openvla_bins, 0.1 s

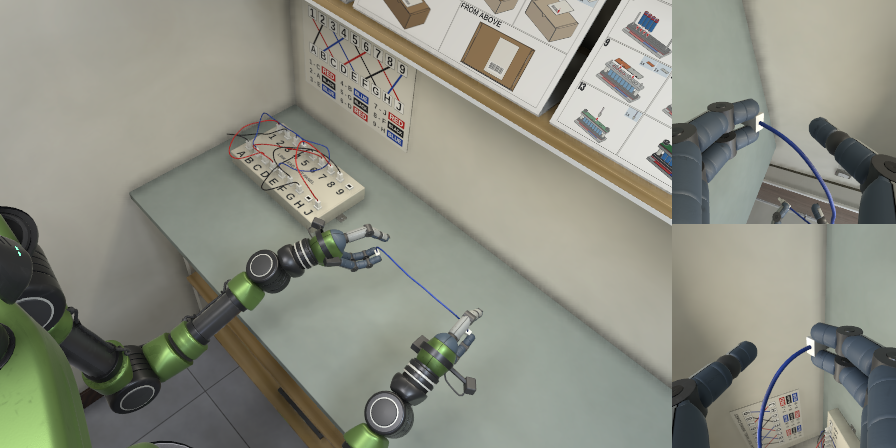R 252 191 1142, 65 -37 67, -23 75 63, 43, tips 0 -31 146, 12 30 146, -12 29 147. L 87 48 1285, 91 -1 42, 31 -66 -69, 40, tips 0 29 145, 12 -28 146, -12 -28 147. Base. Camera 1218, 0 -65 -76

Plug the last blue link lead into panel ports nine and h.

136 130 127 133 132 144 87 128 128 128 128 128 128 128 128 128 137 128 129 120 122 116 81 128 128 128 128 128 128 128 128 127 128 128 128
